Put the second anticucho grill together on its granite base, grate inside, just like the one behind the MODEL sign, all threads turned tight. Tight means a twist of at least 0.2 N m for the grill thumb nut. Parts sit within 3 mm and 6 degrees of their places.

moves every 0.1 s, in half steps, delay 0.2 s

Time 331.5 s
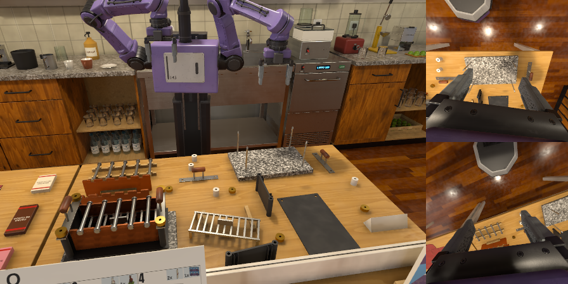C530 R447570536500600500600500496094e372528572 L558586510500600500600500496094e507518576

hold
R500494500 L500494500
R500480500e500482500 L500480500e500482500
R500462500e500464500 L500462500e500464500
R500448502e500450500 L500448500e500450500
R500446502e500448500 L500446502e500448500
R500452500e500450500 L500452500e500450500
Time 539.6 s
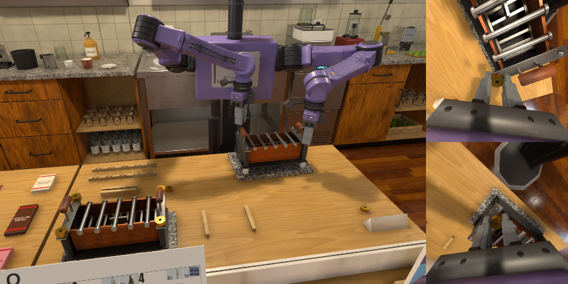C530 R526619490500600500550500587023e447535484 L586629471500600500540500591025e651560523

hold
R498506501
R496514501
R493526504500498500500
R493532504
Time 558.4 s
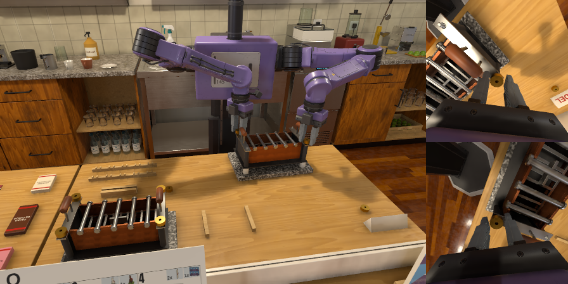C530 R524629491500600500576500435032e447543481 L586629471500600500581499442031e651564523

R501500502500354500500 L500500500500356500500
R500500500501356502500 L500500500500356500500e500494500
R500500500501354502500 L500500500500354500500
R500498500500362500500 L501500502500362500500
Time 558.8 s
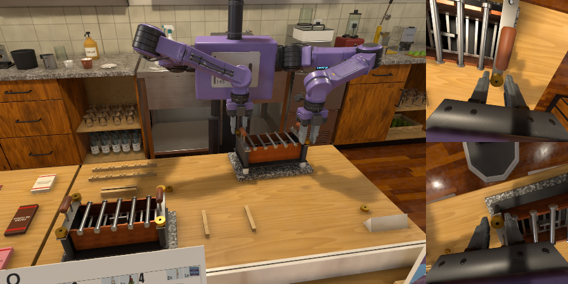C530 R524629491501600500598499518032e447541481 L586629471500600500596500528031e651562523

R500500500500404500500 L500500500500404500500
L498500501500452500500
R500500500
R500498500500498500500
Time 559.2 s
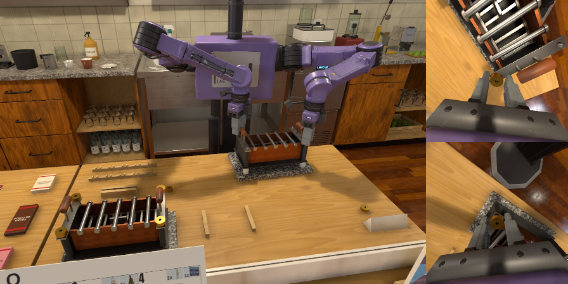C530 R524629491500600500551500586032e448539482 L586629471500600500543500590031e651561523

hold
hold
hold
hold
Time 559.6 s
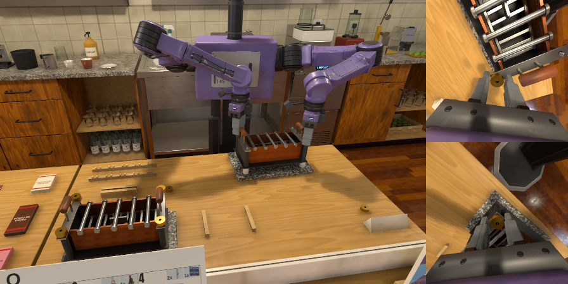C530 R524629491500600500549500587032e448539482 L586629471500600500540500591031e651561523

hold
hold
R499500502
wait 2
R500500500
hold
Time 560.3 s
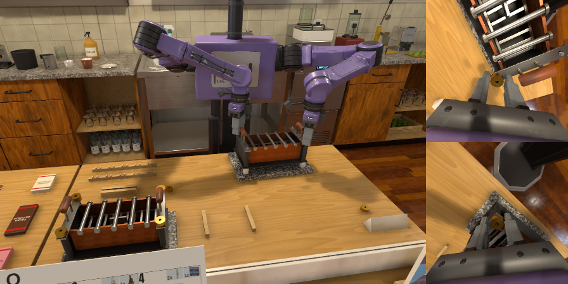C530 R524629491500600500549500587032e448539482 L586629471500600500541500591031e651561523

R500500500500526500488 L500500500500526500489
R500500500500574500500 L500500500500574500500e505512505
R500500500500618500500 L500500500500618500500
R500500500500640500500 L500500500500640500500
R499500498500644500500 L500500500500644500500
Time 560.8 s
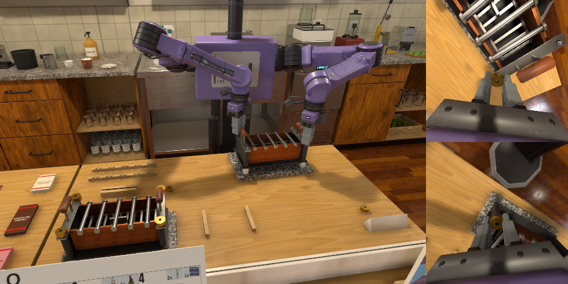C530 R524629491500600500570500571025e448539482 L586629471500600500563500578025e651561523

R499500498500644500500 L500500500500644500500
R498500499500646500500 L500500500500644500500e503512503
R498500499500646500500 L500500500500646500500
R498500499500646500500 L500500500500646500500
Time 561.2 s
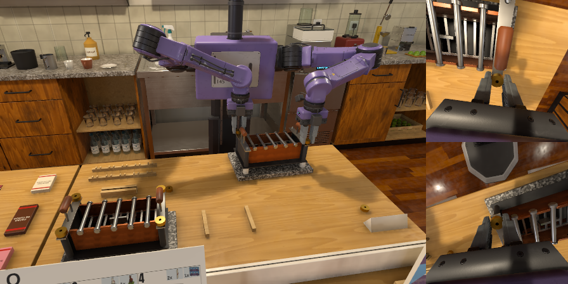C530 R524629492500600500600500491025e447541481 L586629471500600500600500501025e651563523

R498500499500646500500 L501500502500646500500
R498500499500646500500 L501500502500646500500
R496500499500646500500 L501500502501646498500e502512499
R496500499500646500500 L500500500501646498500
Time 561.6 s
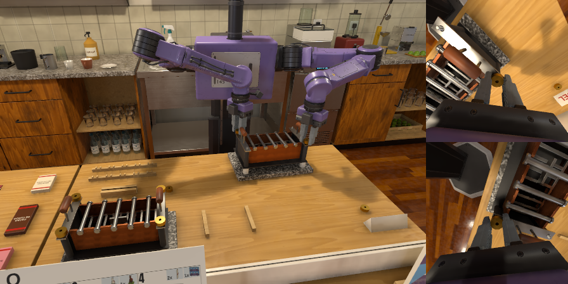C530 R524629491500600500555500417025e447544480 L586629471499600499563500422025e651564523

R496500501500646500500 L500500500499644498500
R498500501500646500500 L500500500500644500500
R500500500500644500500 L500500500500646500500
R500500500502644499500 L500500500500646500500
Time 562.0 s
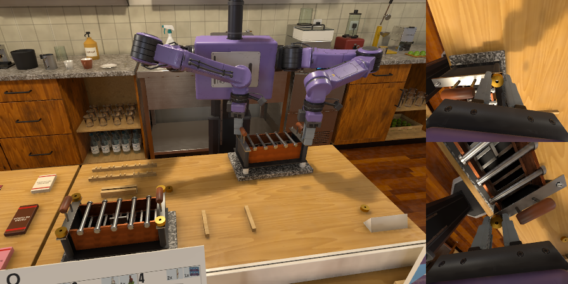C530 R524629491501600500469500405024e445547479 L586629471500600500479500402025e651566523

R500500500502646499500 L500500500500646500500e500508500
R499500498502646499500 L500500500500646500500
R499500498500646500500 L500500500500646500500
R499500498500646500500 L500500500500644500500e502512501
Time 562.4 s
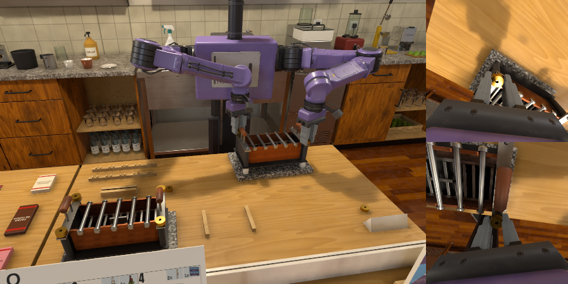C530 R524629492500600500406500465024e444551478 L586629471500600500410500456025e651567523

R498498499500646500500 L500500500500644500500
R498498499500646500500 L500500500500646500500
R498498499500646500500 L500500500500646500500
R498498499500618500500 L500500500500618500500
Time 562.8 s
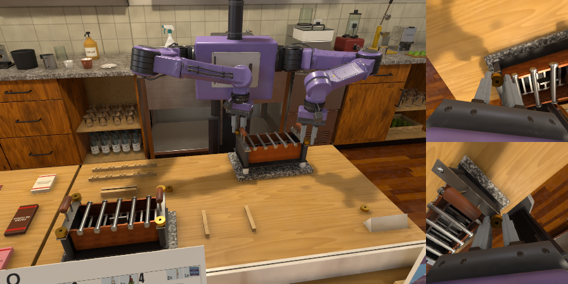C530 R524629492500600500420501560024e443557477 L586629471500600500415500552025e651569523

R496498499500572500500 L500500500499570498500
hold
hold
L500498500500502500500
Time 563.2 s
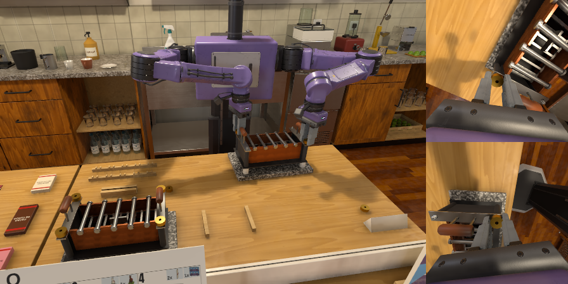C530 R525629491501600500462501593024e442561477 L586629471500600500453500588025e651569523

L500498500500500500500
hold
hold
R496498499501450502510 L500498500500448500510
R496498499501400502508 L500498500500398500507
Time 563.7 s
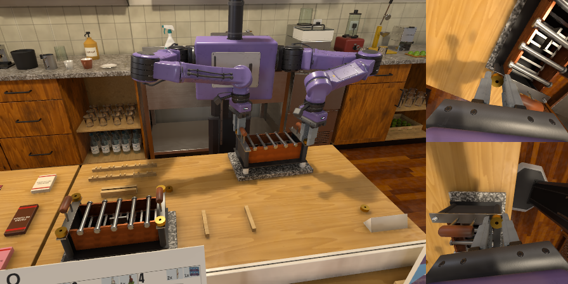C530 R525629491501600500463501593024e442561477 L586629471500600500454500589025e651569523

R496498499500362500500 L500500500500362500500e500498500
R498500501500354500500 L500500500500356500500
R501500502500354500500 L501500502500356500500
R502500501500354500500 L500500500500356500500
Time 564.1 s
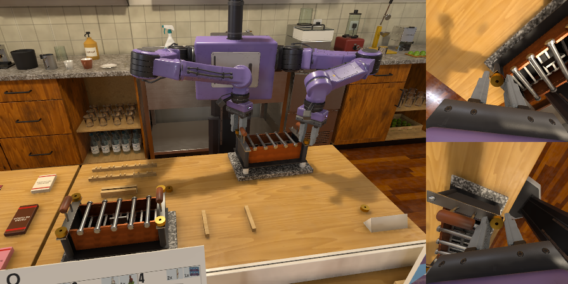C530 R524629491500600500425500566032e443558477 L586629471500600500418500558032e652568523

R500500500500354500500 L500500500500354500500
R498500501500354500500 L498500501500354500500e499498498
R500498500500356500500 L500498500500354500500
R500500500500356500500 L500500500500356500500
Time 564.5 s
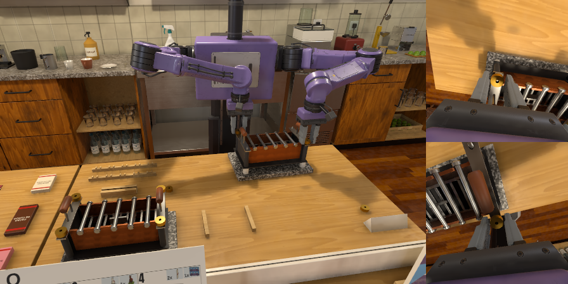C530 R524629491500600500404500471032e444551478 L586629471500600500408499462032e651567523

R500500500500356500500 L500500500500354500500
R500500500500354500500 L500500500500354500500
R500500500500354500500 L498500501500354500500e499496498
R500498500500354500500 L498500501500356500500
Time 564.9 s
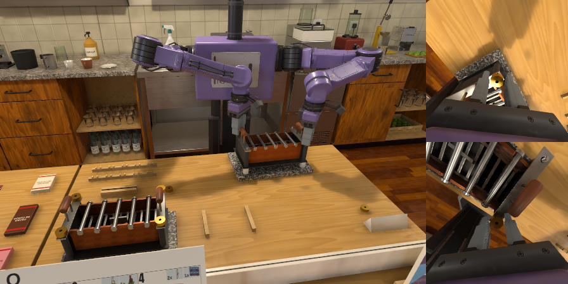C530 R524629491500600500453500412032e445548479 L586629471500600499462499408032e651566523

R500500500500354500500 L501500502500356500500
R500500500500354500500 L500498500500354500500
R500500500500356500500 L500498500500354500500
R500498500500356500500 L500500500500354500500e499496498
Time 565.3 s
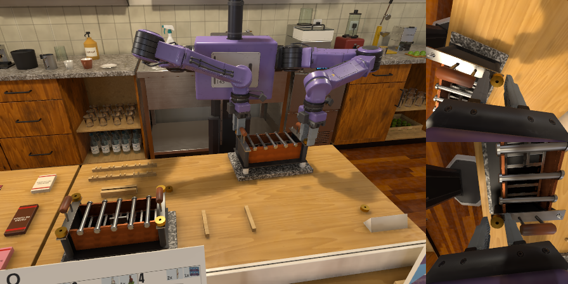C530 R524629491500600500550500413032e447544480 L586629471500600500558500418032e651564523

R498500501500356500500 L500500500500356500500
R500500500500354500500 L500500500501356502500
R501500502500354500500 L500500500498354501500
R500498500501354502500 L500500500498354501500e498494501
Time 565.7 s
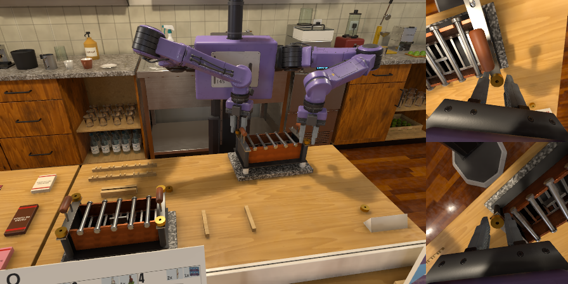C530 R524629491500600500599499484032e447541481 L586629471500600500600500494032e651563523

R500500500501354502500 L500500500500354500500
R500500500500364500500 L501500502500364500500
R500500500500404500500 L500498500500404500500
hold
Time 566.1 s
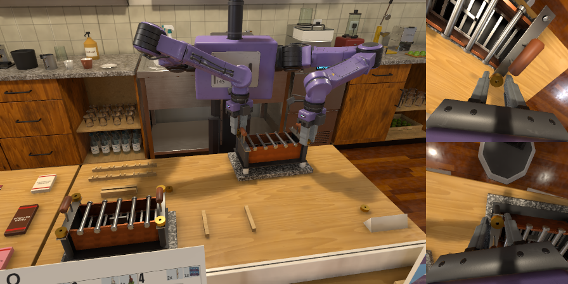C530 R524629491500600500574500568032e448540482 L586629471500600500567500574032e651561523

hold
R500500500500498500500
hold
hold
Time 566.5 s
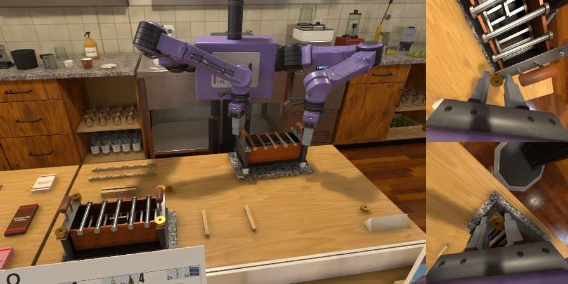C530 R524629491500600500549500587032e448539482 L586629471500600500541500591032e651561523

R498500501500548500492 L500500500500546500492
R498500501500596500500 L500500500500594500500e502512501
R498500501500630500492 L500500500500628500492
R498500501500636500500 L501500502500636500500
R498500501500638500500 L501500502500638500500
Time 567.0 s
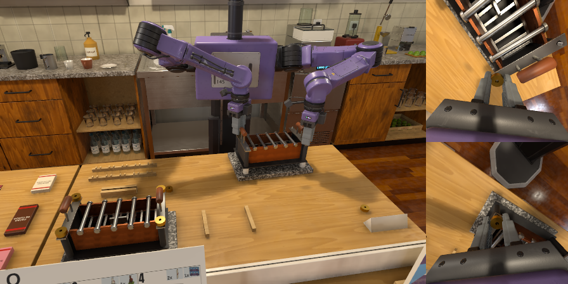C530 R524629491500600500576500565025e448540482 L586629471500600500569500572025e651562523

R498498501500640500500 L501500502500638500492e501510502
R498498501500640500500 L501500502500638500500
R498498501500640500500 L501500502500638500500
R498498501500638500500 L501500502500638500500
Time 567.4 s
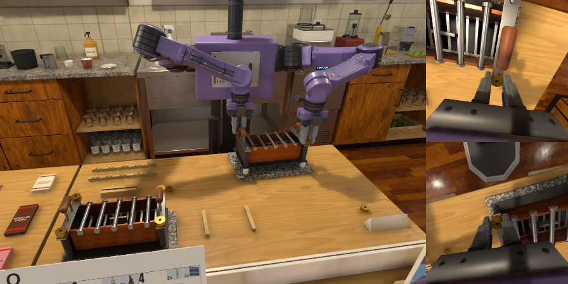C530 R524629491500600500599500487024e447542481 L586629471500600500600500496025e651563523

R498498501500640500500 L501500502502638499500e502514499
R498498501500640500500 L501500502502638499500
R498498501500640500500 L501500502500638500500
R498498501500638500500 L501500502500638500500
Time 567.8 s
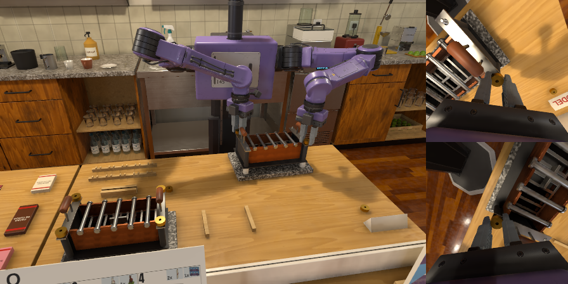C530 R524629491500600500564500423024e447544480 L586629471500600500571500429025e651564523

R498498501500638500500 L502498501500638500500
R498498501500640500500 L502498501499638498500
R498498501500640500500 L502498499499638498500
R498498501500640500500 L502498499499638498500e499508498
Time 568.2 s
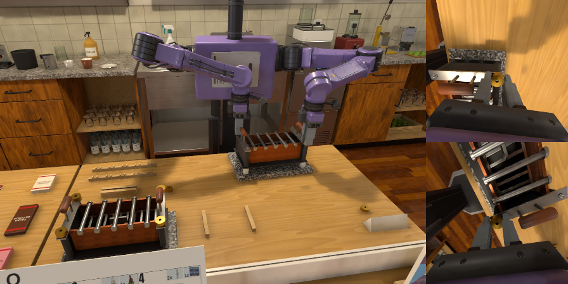C530 R524629491500600500474500403024e446548479 L586629471499600500483500401025e651566523

R498498501500640500500 L502498499499638498500
R498498501500640500500 L502498499499638498500
R498498501500638500500e493518496 L502498499499638498500
R498498501500638500500 L500498500500638500500
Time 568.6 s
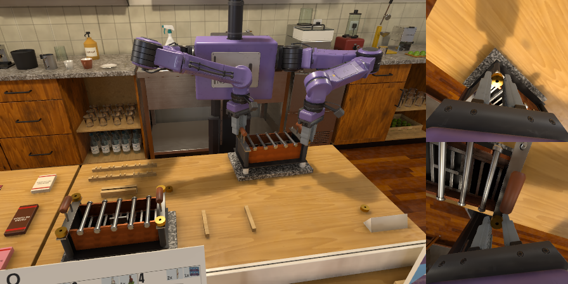C530 R524629491500600500415500447024e445551479 L586629471500600500421500439025e651567523

R499498502500638500500 L500498500500638500500e502512499
R499498502500638500500 L500498500500638500500
R499498502500630500500 L500498500500630500500
R499498502500590500500 L500498500498592501500
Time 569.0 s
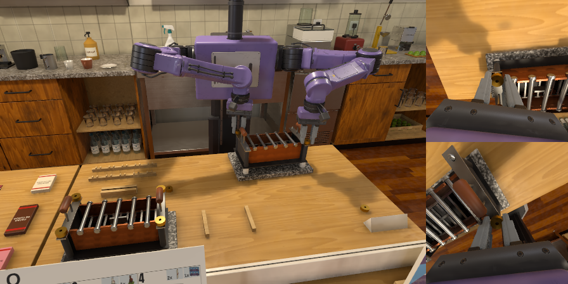C530 R524629491500600500404500530024e444554478 L586630471500600500402500520025e651568523

R498498501500546500500
L500498500500516500500
hold
hold
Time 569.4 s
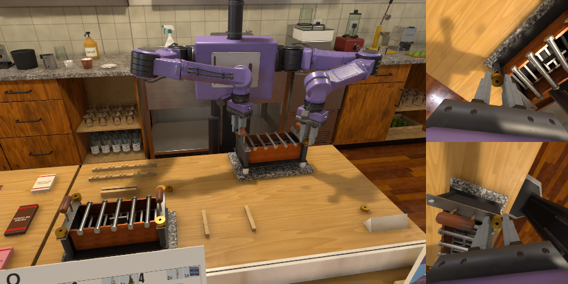C530 R524629491500600500438500579024e443558477 L586630471500600500431500572025e652569524

R498498501500530500500 L500498500500530500500
R498498501500556500500 L500498500500554500500
R498498501500552500500 L500498500500550500500
R498498501500530500500 L500498500500528500500
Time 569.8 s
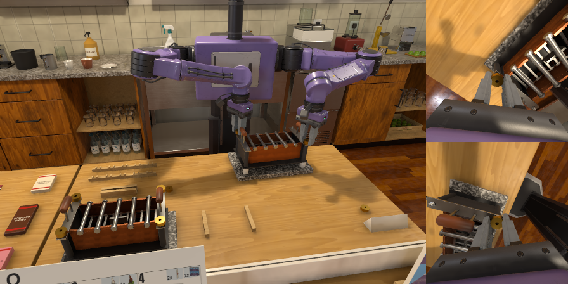C530 R524629491500600500446500584024e443559477 L586629471500600500439500579024e651569523

hold
hold
hold
R498498501500456500510
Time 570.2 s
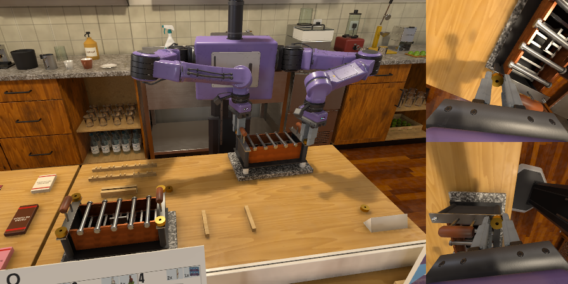C530 R524629491500600500462500592024e443560477 L586629471500600500453500588023e651569523

R498498501500410500508
R501498502500376500500
R502500499500368500500
R500500500500366500500
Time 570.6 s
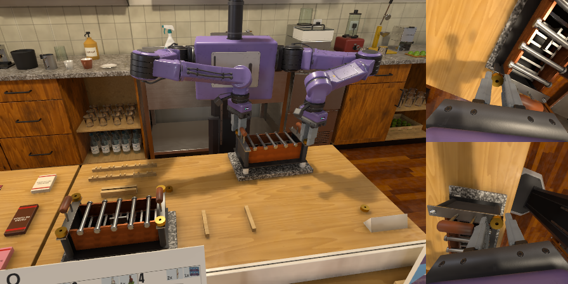C530 R524629491500600500434500575032e443557477 L586629471500600500454500589023e652569523

R500500500500366500500
R500498500500366500500
R500498500500366500500
R500498500500366500500
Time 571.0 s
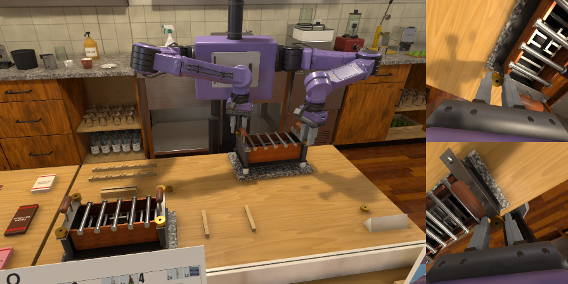C530 R524629491500600500401500513032e444553478 L586629471500600500454499589023e651569523

R498500501500374500500
R500500500500412500500
hold
R500500500
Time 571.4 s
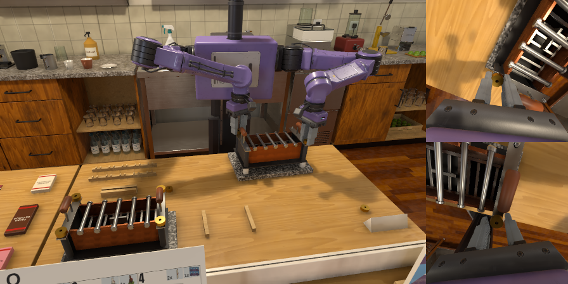C530 R524629491500600500423500437032e445549479 L586629471500600500454499589023e651569523

hold
hold
R500500500500550500492
R500500500500600500500
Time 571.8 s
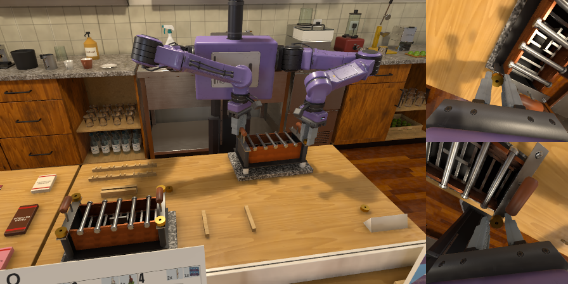C530 R524629491500600500436500423032e445548479 L586629471500600500454499589023e651569523

R500500500500636500492
R500500500500644500500
R498500501500646500500
R498500501500646500492
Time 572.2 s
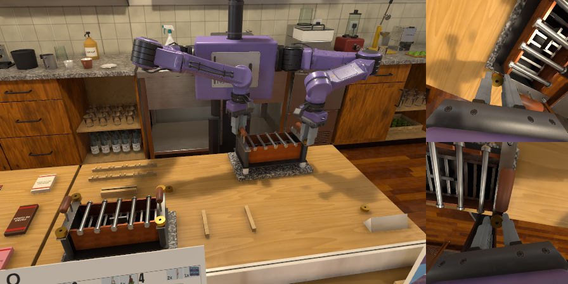C530 R524629491500600500404500471026e444552478 L586629471500600500454499589023e651569523

R498500501500646500500
R498500501500638500500
R498500501500598500500
hold
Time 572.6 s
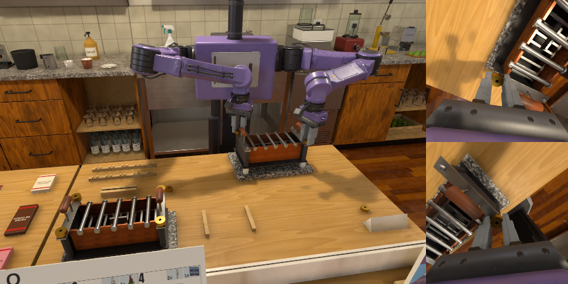C530 R524629491501600500411500546024e443556478 L586629471500600500454499589023e651569523

R498500501501516502500
R498500501501504502492
hold
hold
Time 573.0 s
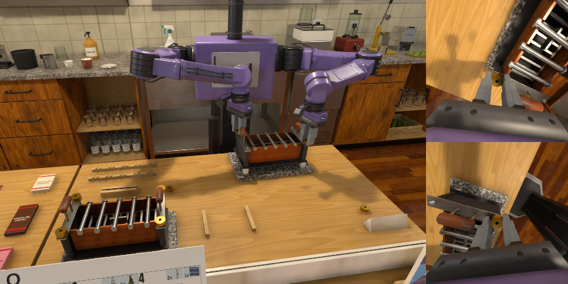C530 R524629491500600500439500579025e443558477 L586629471500600500454499589023e651569523

hold
hold
R498500501500530500500
R498500501500554500500
R498500501500552500500
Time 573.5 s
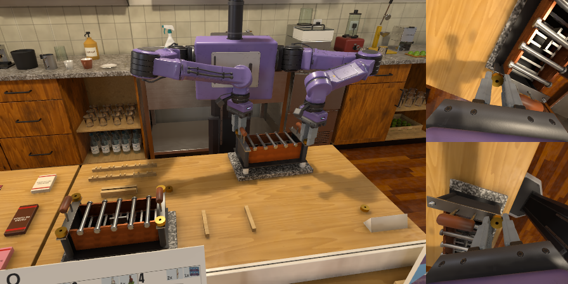C530 R524629491500600500442500582025e443558477 L586629471500600500454499589023e651569523

hold
R501500502
hold
hold
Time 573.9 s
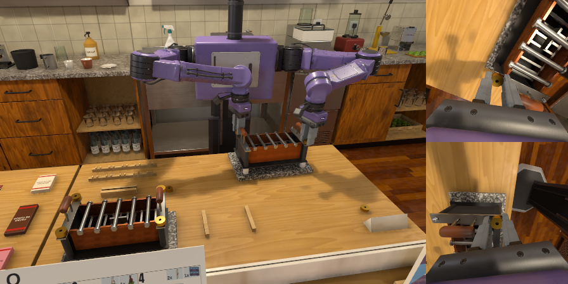C530 R524629491500600500462500593024e442560477 L586629471500600500454500589023e652569523

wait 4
R501500502500500500510 L500498500500500500510
R501500502500500500509 L500498500500500500509
hold
hold
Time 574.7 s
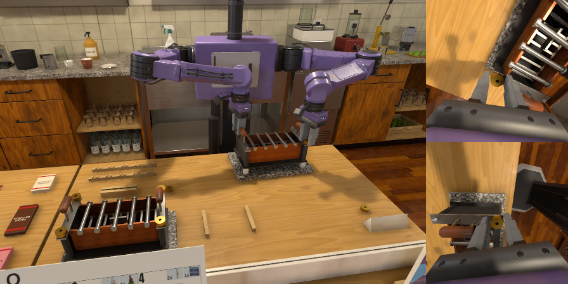C530 R524629491500600500463500593033e443560477 L586629471500600500454500589033e652569523

R500498500
R500488500 L500488500
R498472499 L500472500
R492446494500494500500 L503448495498492499500
R484428486500486500512 L507432488499480498512
